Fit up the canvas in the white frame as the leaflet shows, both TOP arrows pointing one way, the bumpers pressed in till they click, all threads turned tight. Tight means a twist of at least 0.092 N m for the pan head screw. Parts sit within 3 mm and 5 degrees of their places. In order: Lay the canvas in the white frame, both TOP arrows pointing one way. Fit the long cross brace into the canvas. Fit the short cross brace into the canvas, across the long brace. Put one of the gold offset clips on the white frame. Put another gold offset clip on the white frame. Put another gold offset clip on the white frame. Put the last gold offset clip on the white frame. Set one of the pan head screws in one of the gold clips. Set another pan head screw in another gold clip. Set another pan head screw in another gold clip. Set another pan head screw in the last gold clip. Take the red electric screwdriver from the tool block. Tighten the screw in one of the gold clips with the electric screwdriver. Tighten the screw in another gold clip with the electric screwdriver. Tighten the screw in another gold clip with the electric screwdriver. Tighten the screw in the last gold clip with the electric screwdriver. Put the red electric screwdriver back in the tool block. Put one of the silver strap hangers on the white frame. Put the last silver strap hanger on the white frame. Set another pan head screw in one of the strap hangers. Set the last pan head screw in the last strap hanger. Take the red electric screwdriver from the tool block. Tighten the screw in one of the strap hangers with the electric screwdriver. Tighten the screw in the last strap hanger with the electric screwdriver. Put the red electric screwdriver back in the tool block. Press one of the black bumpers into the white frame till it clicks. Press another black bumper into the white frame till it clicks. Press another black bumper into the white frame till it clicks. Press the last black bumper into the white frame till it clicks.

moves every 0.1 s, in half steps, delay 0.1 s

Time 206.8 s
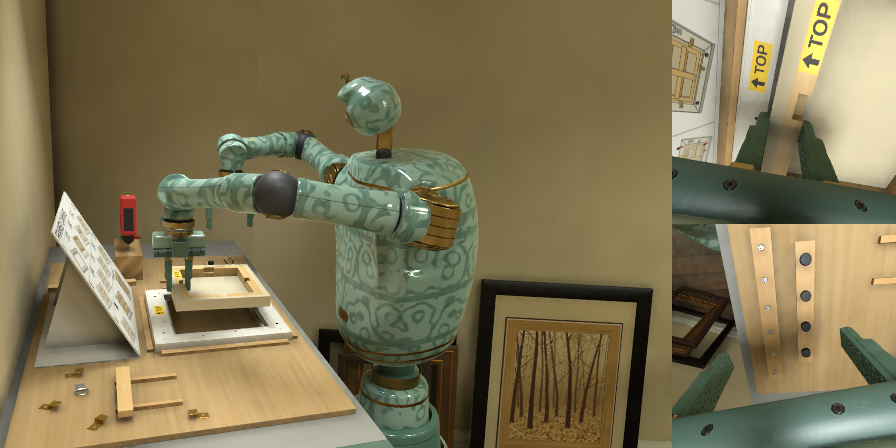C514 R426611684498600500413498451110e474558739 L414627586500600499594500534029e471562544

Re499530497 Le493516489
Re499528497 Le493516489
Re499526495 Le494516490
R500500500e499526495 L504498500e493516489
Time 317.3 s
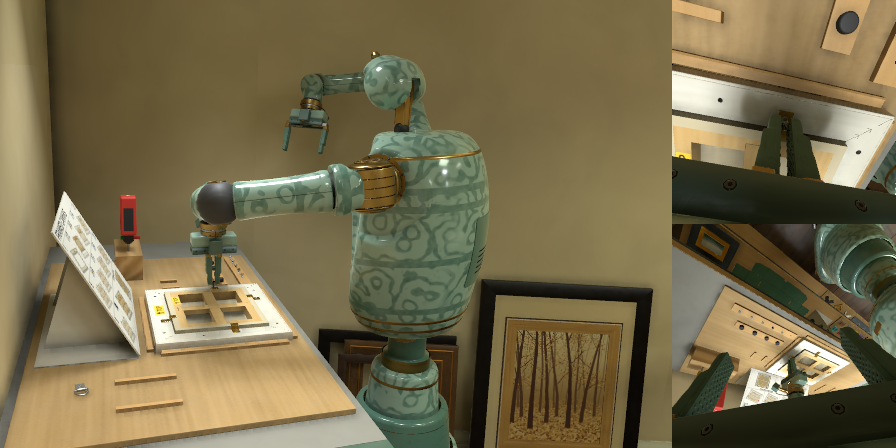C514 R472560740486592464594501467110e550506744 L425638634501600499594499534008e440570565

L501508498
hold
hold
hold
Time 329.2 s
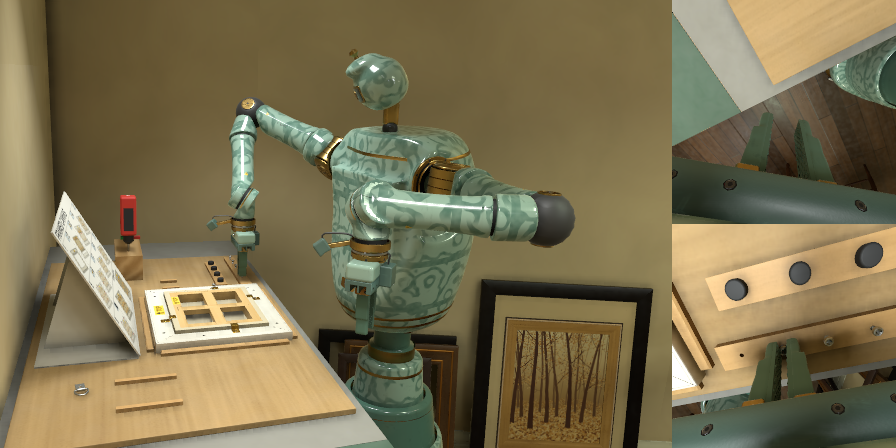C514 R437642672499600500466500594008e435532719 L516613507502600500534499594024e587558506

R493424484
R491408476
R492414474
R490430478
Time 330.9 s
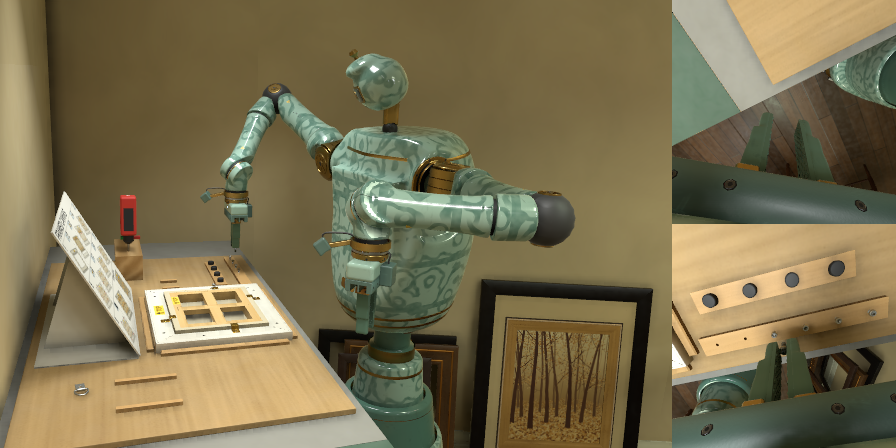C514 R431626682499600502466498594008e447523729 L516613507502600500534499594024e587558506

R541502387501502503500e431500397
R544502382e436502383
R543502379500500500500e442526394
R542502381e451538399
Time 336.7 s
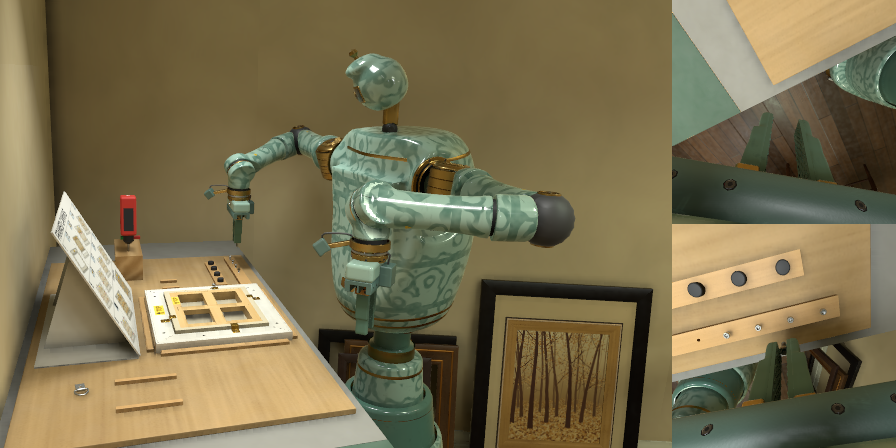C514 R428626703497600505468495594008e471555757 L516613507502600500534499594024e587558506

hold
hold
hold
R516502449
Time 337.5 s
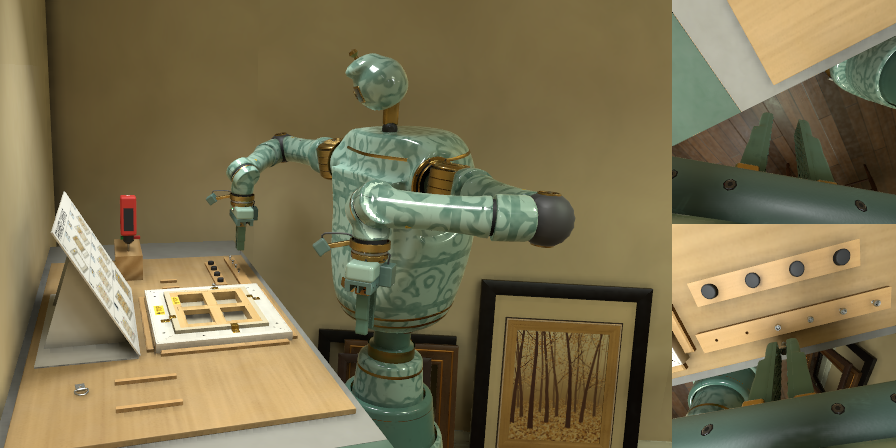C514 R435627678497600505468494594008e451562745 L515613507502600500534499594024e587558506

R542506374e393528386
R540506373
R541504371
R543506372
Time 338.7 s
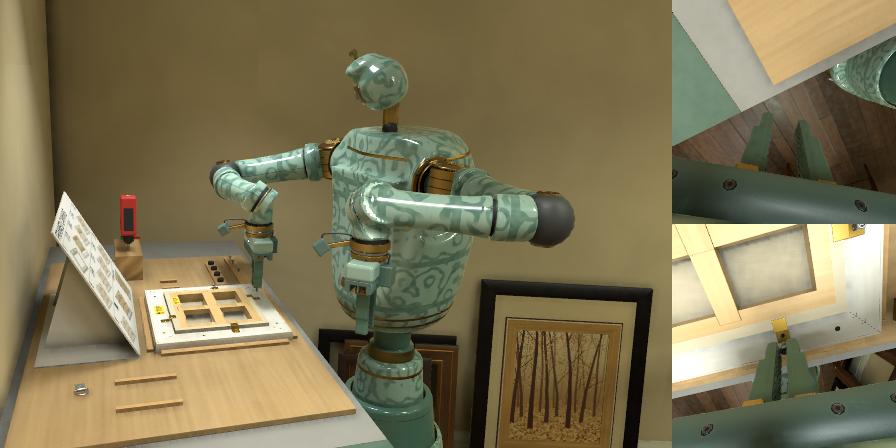C514 R453632621498600505468495594008e423575683 L516613507502600500534499594024e587558506

hold
hold
hold
R499500502
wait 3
R501510503492500498500
R500520504487500495500
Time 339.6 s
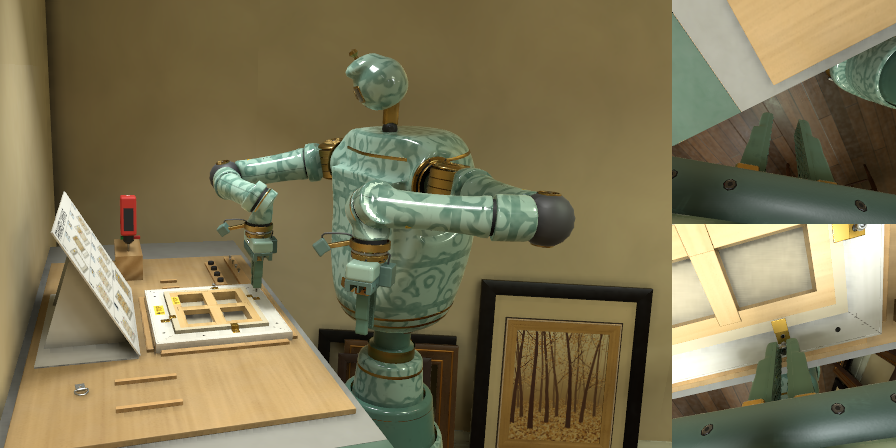C514 R453633621498600505467495594008e423576683 L516613507502600500534499594024e587558506

R499522506489500496500
R500518504492500498500
R500514500
R500510500
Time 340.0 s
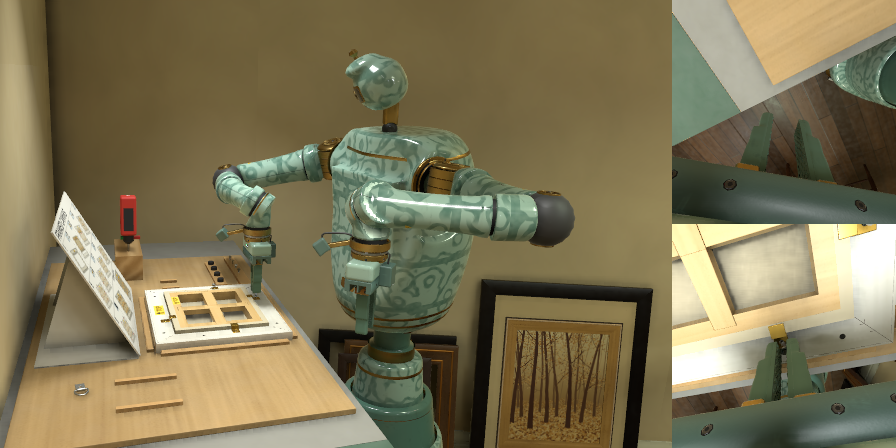C514 R452637622501600497467503595008e425580689 L516613507502600500534499594024e587558506

R500510500
hold
hold
R500504500
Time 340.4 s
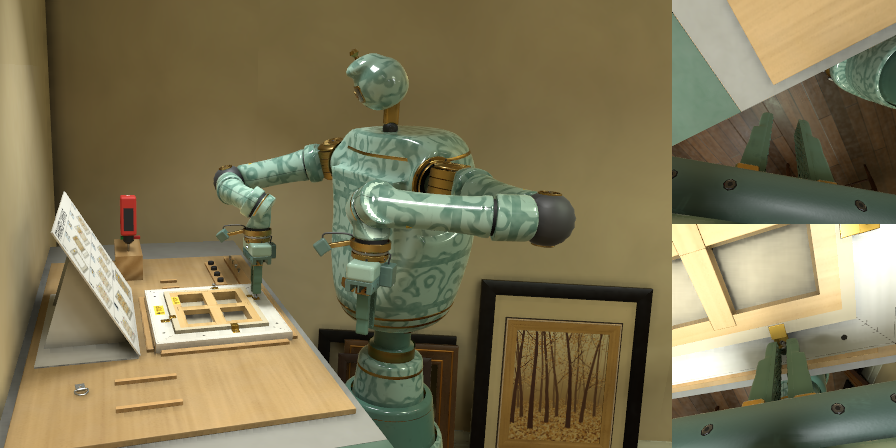C514 R452637622501600496468504595008e425580690 L516613507502600500534499594024e587558506

R500500500
R502498501
R503500499
R501504498
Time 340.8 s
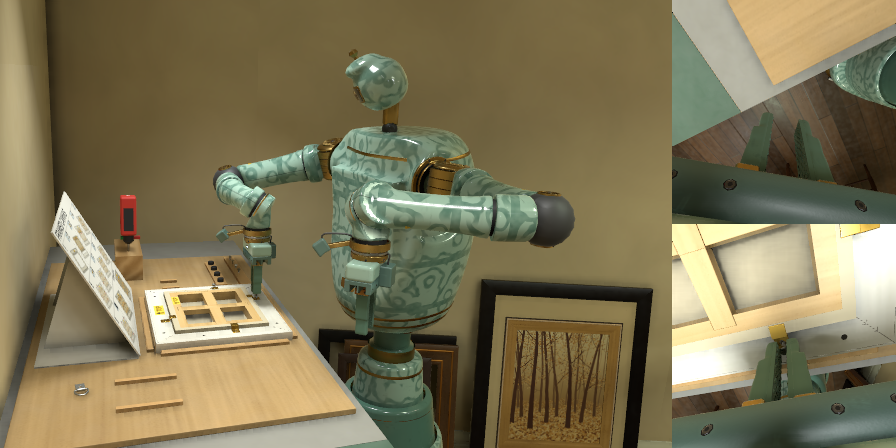C514 R453637622501600497468504595008e425580690 L515613507502600500534499594024e587558506

R500508500
R500510500
hold
hold
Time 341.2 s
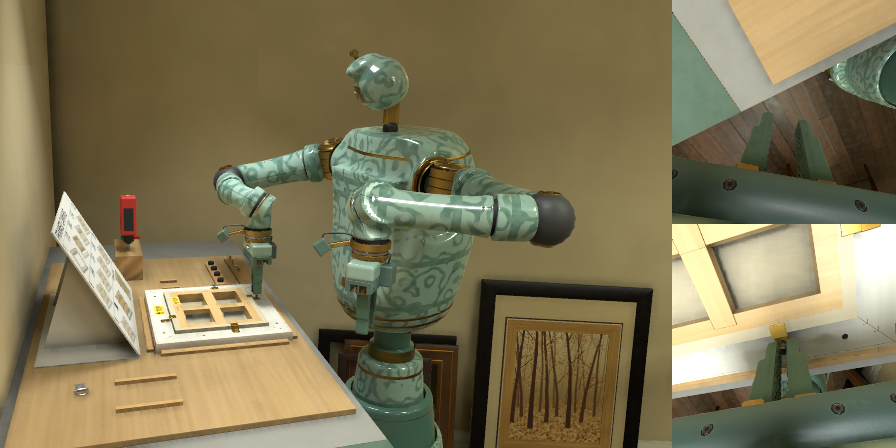C514 R453637622501600497468504595008e425580690 L516613507502600500534499594024e587558506

R500506500
R498502499
R498498499
R498494499
R500496500
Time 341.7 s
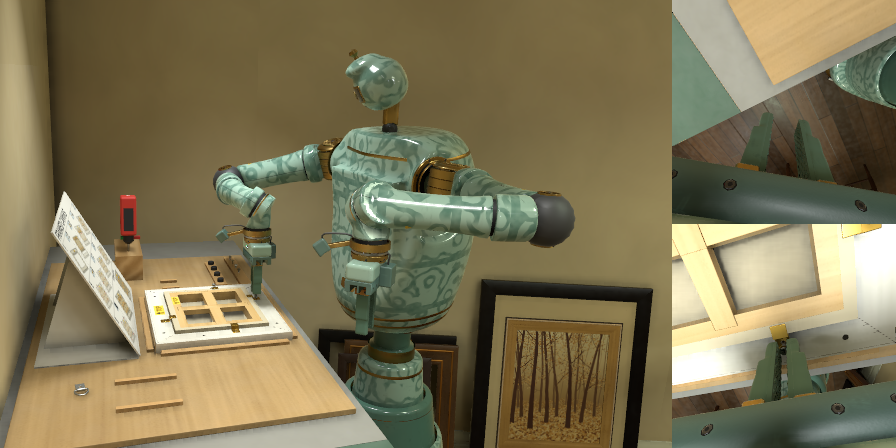C514 R452637621501600497468503595008e425580689 L516613507502600500534499594024e587558506

R500502500
R500508500
R500510500
R502508501
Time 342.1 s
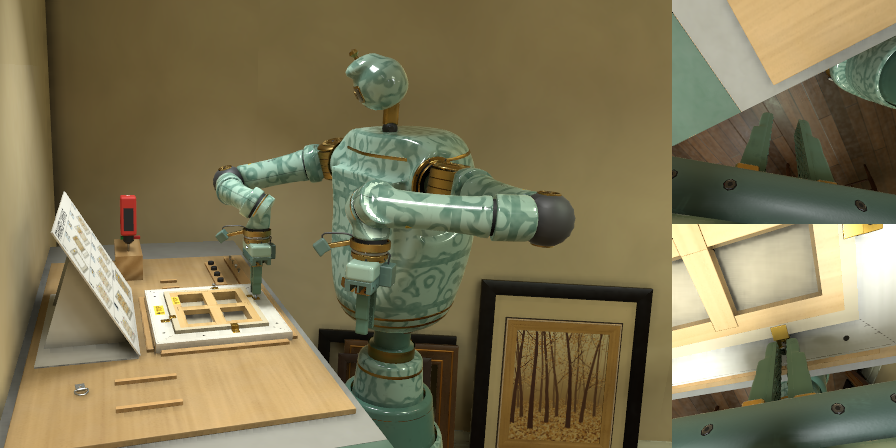C514 R452637621501600497468504595008e425580689 L516613507502600500534499594024e587558506

hold
R499500502
hold
hold
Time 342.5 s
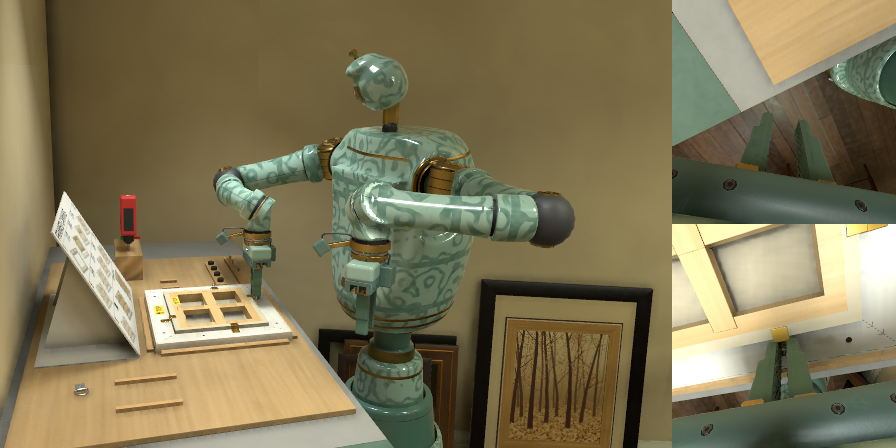C514 R452638621501600497467503595008e425581689 L516613507502600500534499594024e587558506

hold
R499498502500500500516
hold
hold
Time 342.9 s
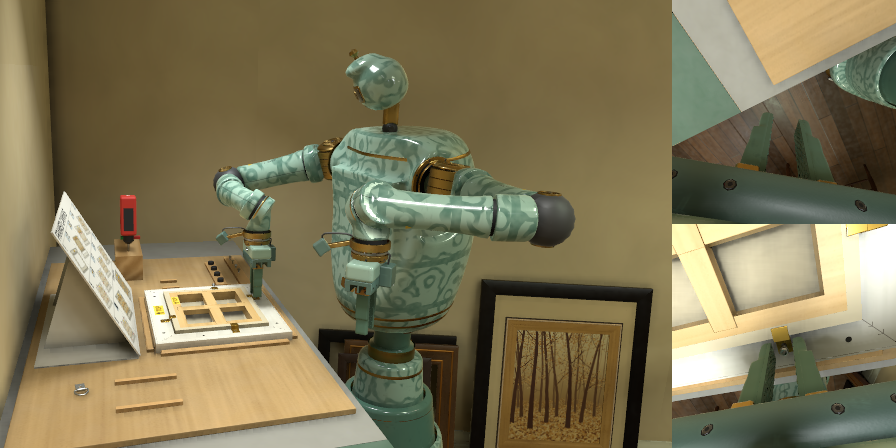C514 R452638621501600497468504595024e425581689 L516613507502600500534499594024e587558506

hold
R502492501
R502478501
R497470512
R492472537500500500503
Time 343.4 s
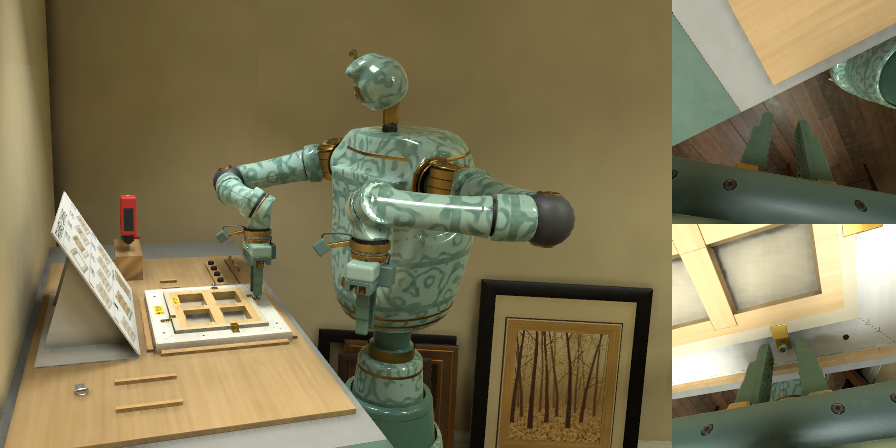C514 R453636621501600497467504595024e425580689 L516613507502600500534499594024e587558506

R484482567
R473496593502500501500
R466506608
R463510613503500499500
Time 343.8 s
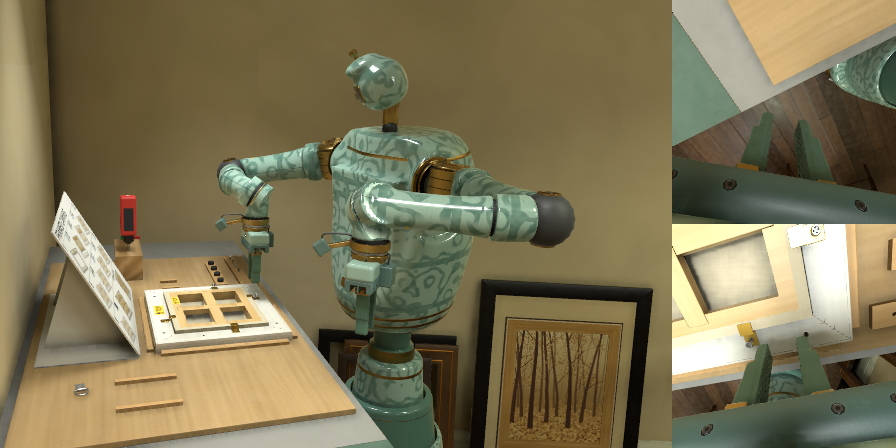C514 R448633637500600497467503594027e428574711 L516613507502600500534499594024e587558506

R462510612504500500500
R462510612
R462512612
R462512612503500502500
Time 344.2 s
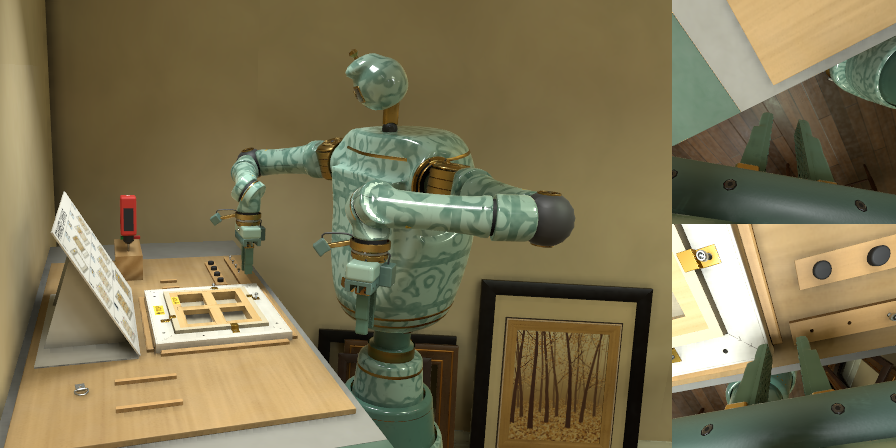C514 R441635658500600498467502595027e437570730 L516613507502600500534499594024e587558506

R462514603
R467518592
R477522566502498501500
R489526535
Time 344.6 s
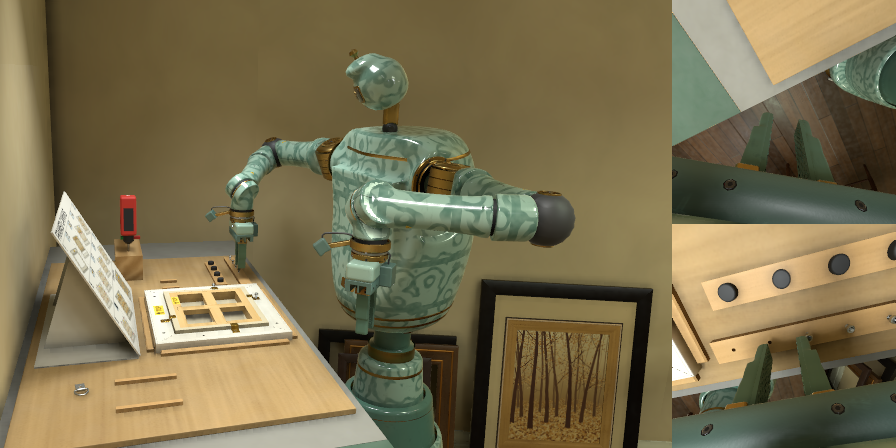C514 R434638680499600499467501594027e453563746 L516613507502600500534499594024e587558506

R495522509
R499514502
R500504500
hold
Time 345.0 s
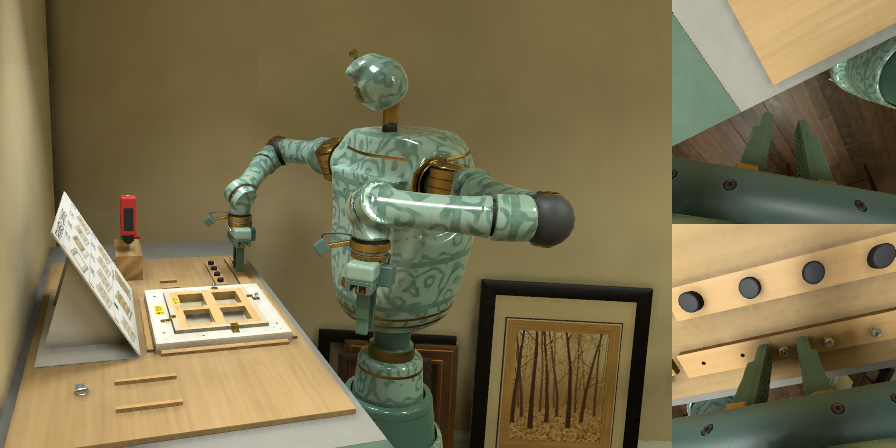C514 R432642684499600500467500594027e455562748 L516613507502600500534499594024e587558506

hold
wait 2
R501498498
hold
hold
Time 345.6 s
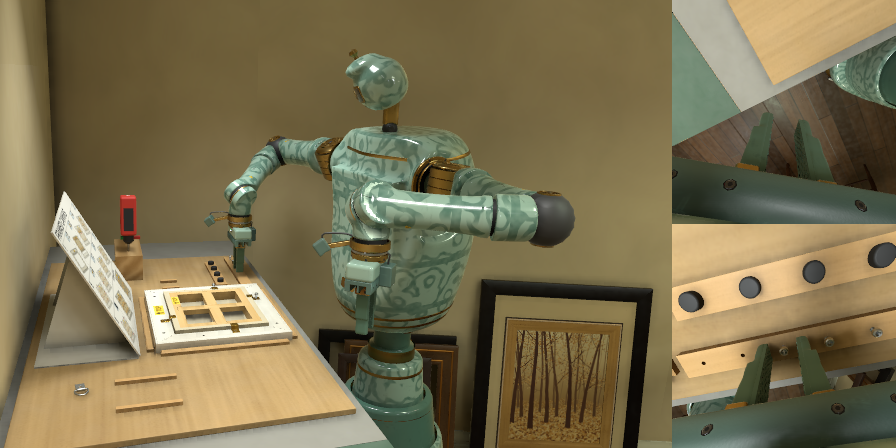C514 R432642684499600500467500594027e454562748 L516613507502600500534499594024e587558506

R500500500
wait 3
R502500501
R503502502
hold
hold
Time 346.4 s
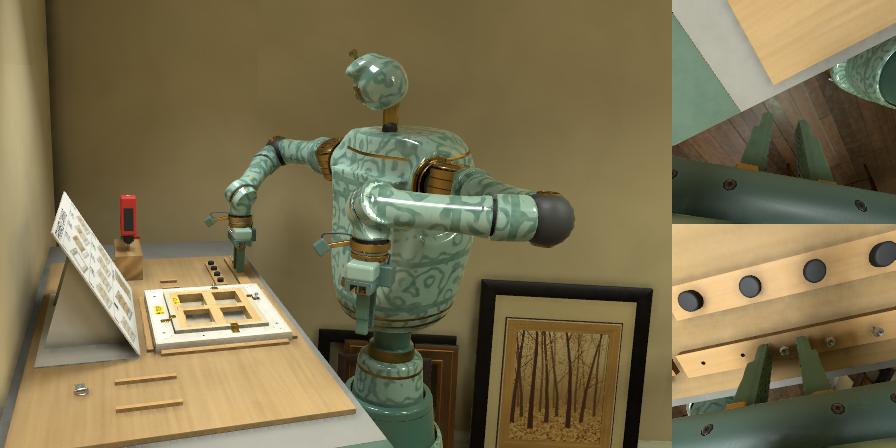C514 R433643684499600500466500594027e455562748 L516613507502600500534499594024e587558506

hold
R500500500500500500473
hold
hold
hold
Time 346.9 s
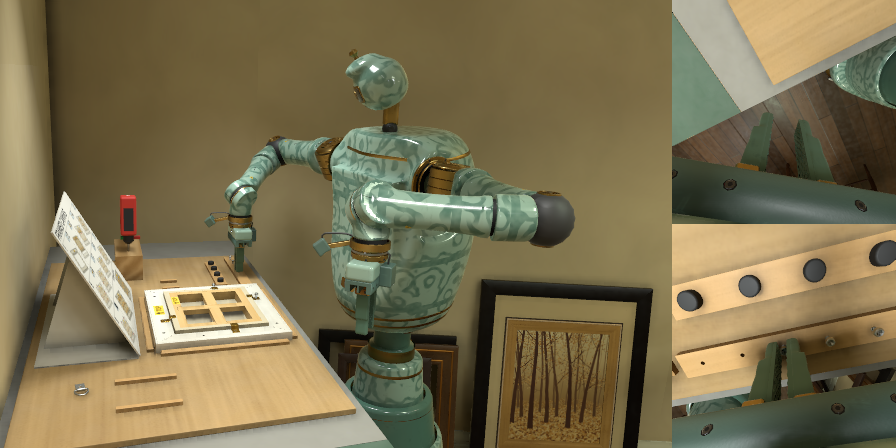C514 R433643684499600500466500594008e455562748 L516613507502600500534499594024e587558506

R502492501
R500478500
R498470492
R496472479
R490476454
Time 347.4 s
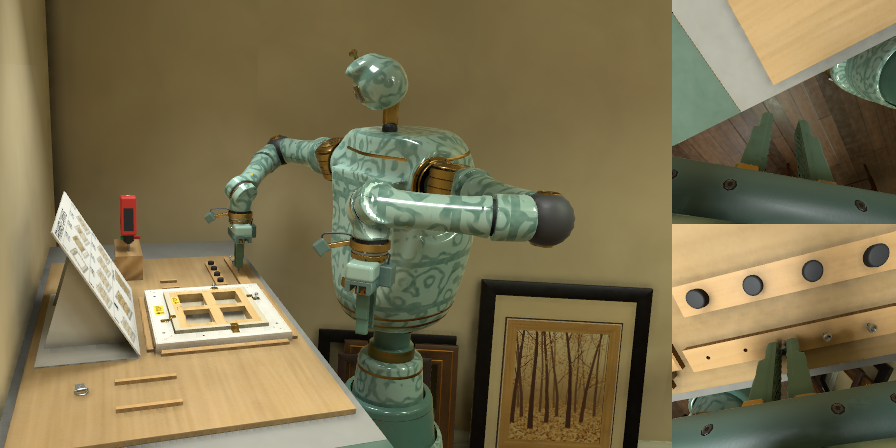C514 R432639684498600500467500594008e455562748 L516613507502600500534499594024e587558506

R483480423
R477482398e420526420
R473482384
R472482379
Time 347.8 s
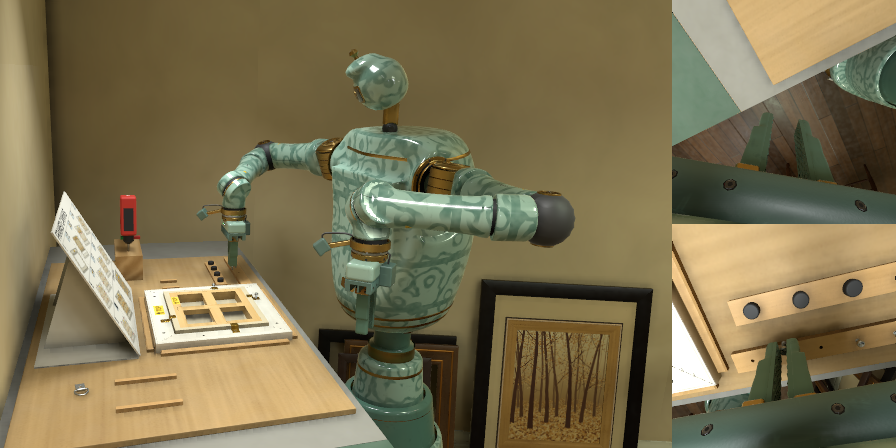C514 R428634666499600500466500594008e439567732 L516613507502600500534499594024e587558506

R474484375
R474486375
R472486374
R471490376
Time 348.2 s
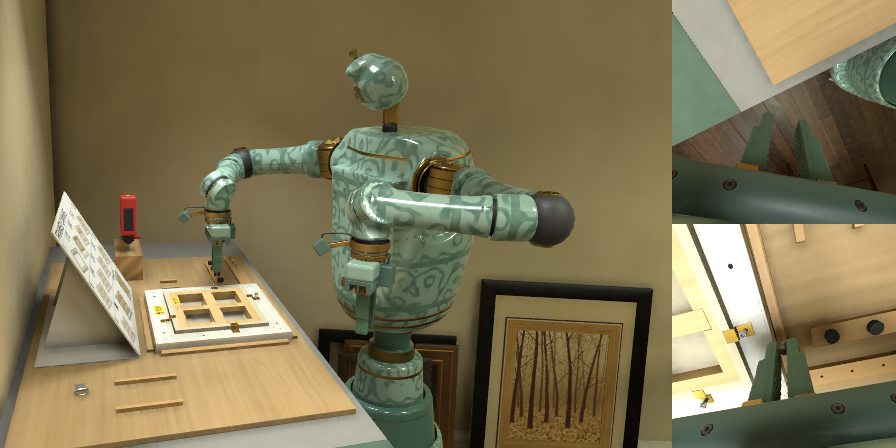C514 R423631643500600500466500594008e428570714 L516613507502600500534499594024e587558506

R472494374497500501500
R471500376
R471502376
R473506377
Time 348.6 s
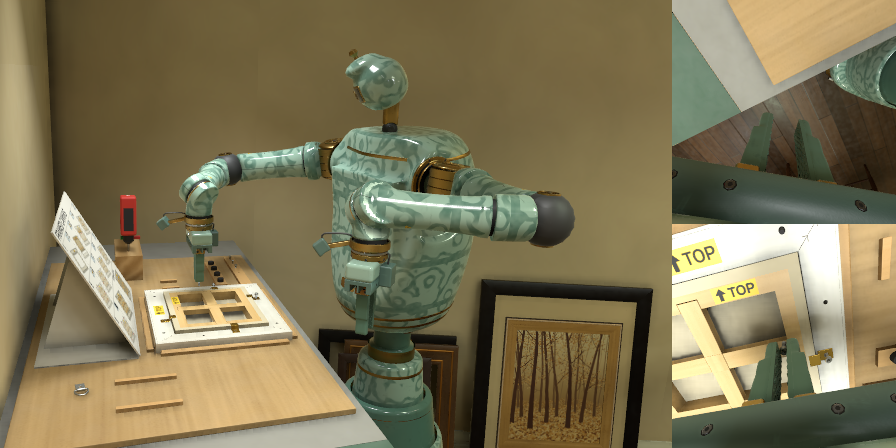C514 R416630617500600500467500594008e423571688 L516613507502600500534499594024e587558506

R472506379
R471508383
R474508394
R479512418
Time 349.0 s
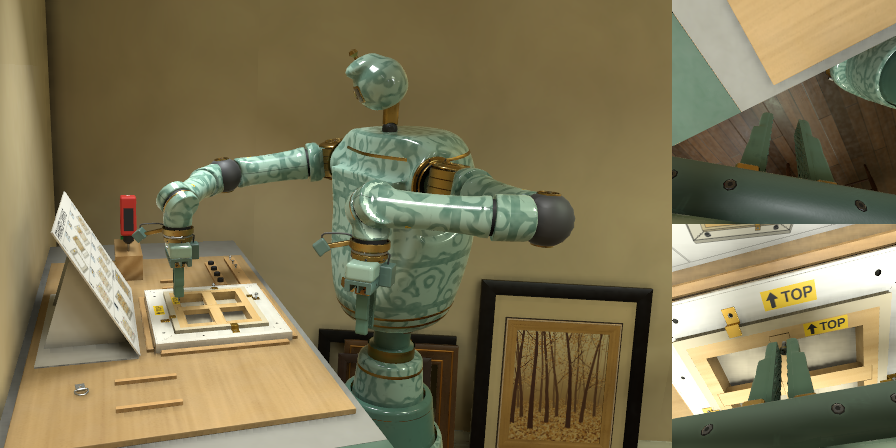C514 R410631591501600500467500594008e426571660 L516613507502600500534499594024e587558506

R485516447
R491516476
R495508492
hold
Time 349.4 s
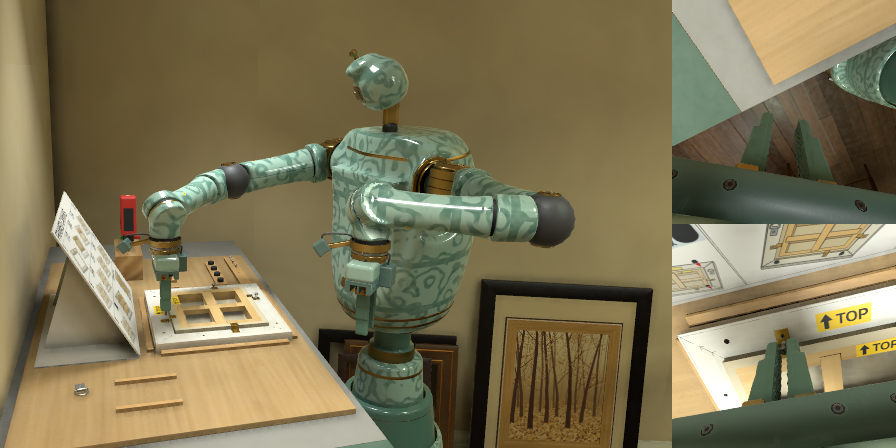C514 R407634578500600499467501594008e434572645 L516613507502600500534499594024e587558506

R499500502
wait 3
R499500502
hold
R501498503
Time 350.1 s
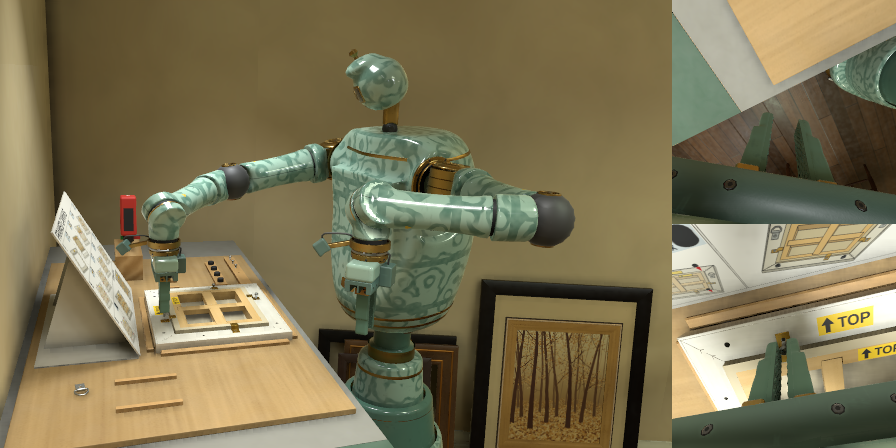C514 R407635578500600499467501594008e433572645 L516613507502600500534499594024e587558506

R501498503
hold
R500500500
R501502498
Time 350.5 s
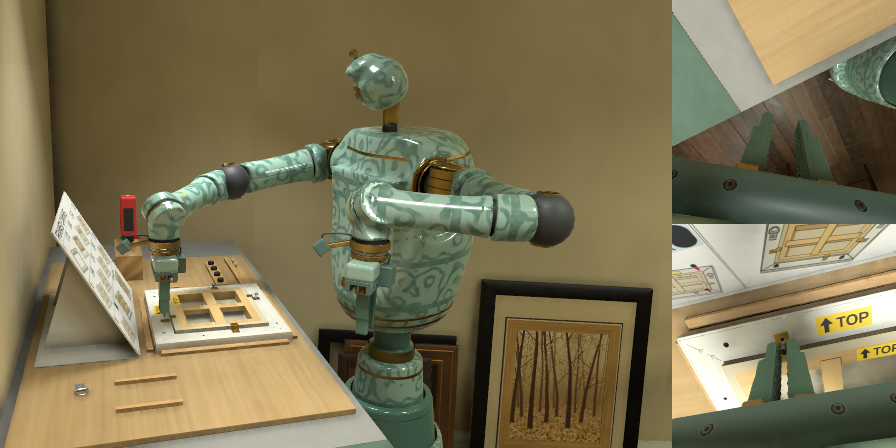C514 R407634578500600499467501594008e433572645 L516613507502600500534499594024e587558506

R503506499
R502508501
R502510501
R500510500
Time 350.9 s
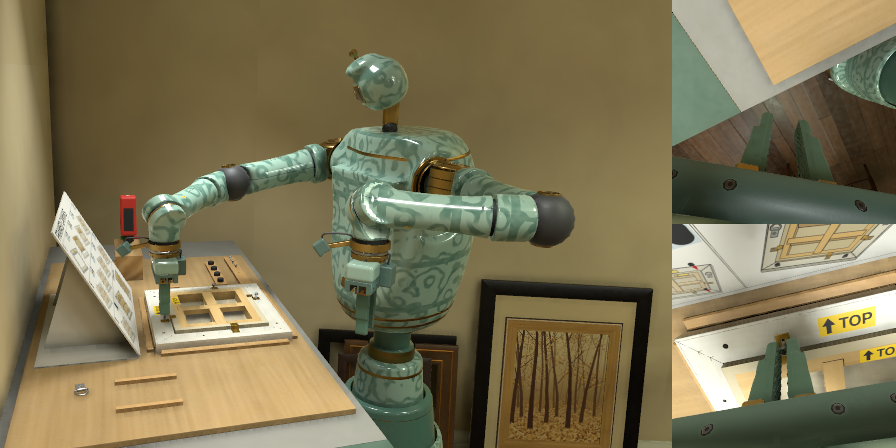C514 R407636578500600499467501594008e434573645 L516613507502600500534499594024e587558506

R500510500
R502506501
R502502501
hold
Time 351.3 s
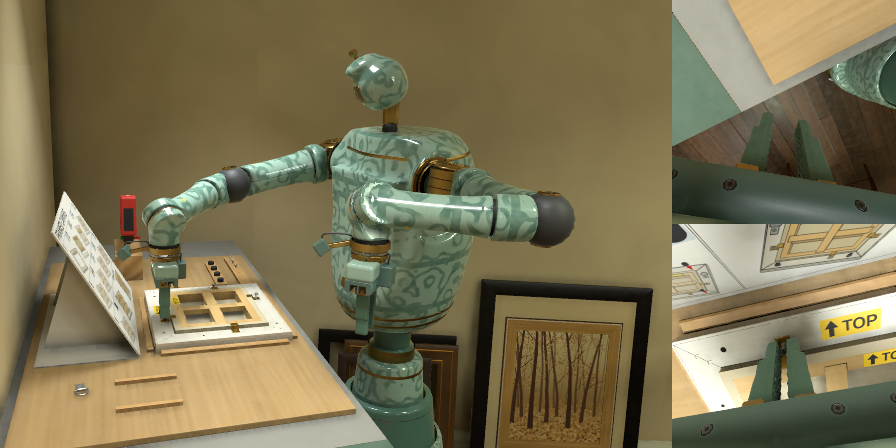C514 R407638578500600499467501594008e434574644 L516613507502600500534499594024e587558506

hold
R502500501500500500516
hold
hold
R499498502
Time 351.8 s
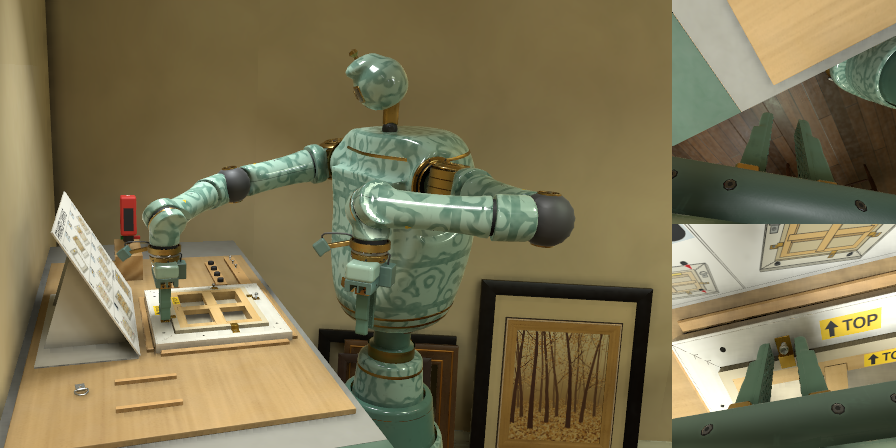C514 R407638578500600499467501594024e434574645 L516613507502600500534499594024e587558506

R499496502
R500484500
R501472503
R503470515
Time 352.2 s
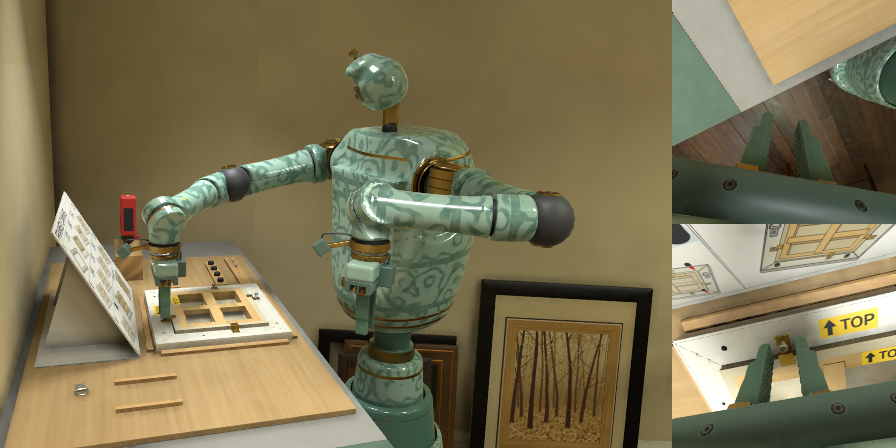C514 R407635578500600499467501594024e433572645 L516613507502600500534499594024e587558506

R507476532500500500503
R513486564
R519494593
R523498614
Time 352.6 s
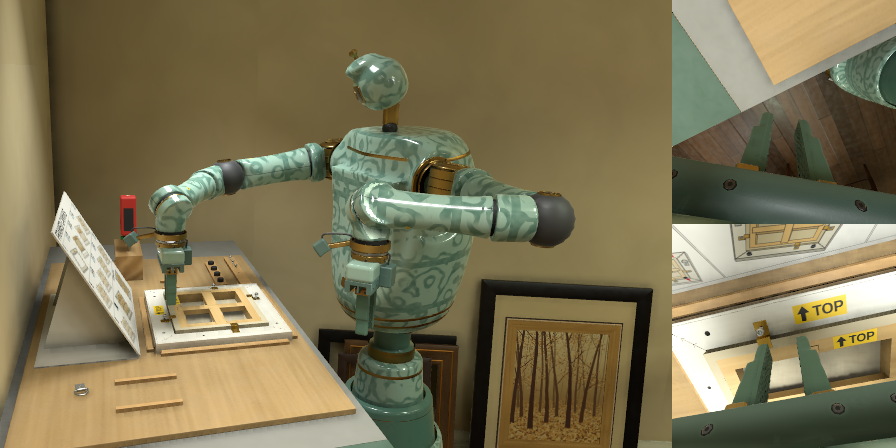C514 R409632587499600499467501594027e429571654 L516613507502600500534499594024e587558506

R526500622
R525500626
R525500626
R525500626
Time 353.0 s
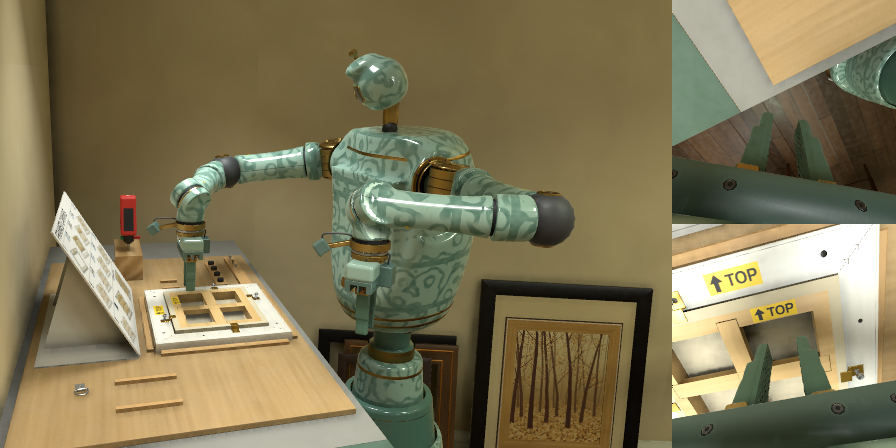C514 R414631612499600498466501594027e423571681 L516613507502600500534499594024e587558506

R527502627
R527500627501502498500
R525500626
R525502626
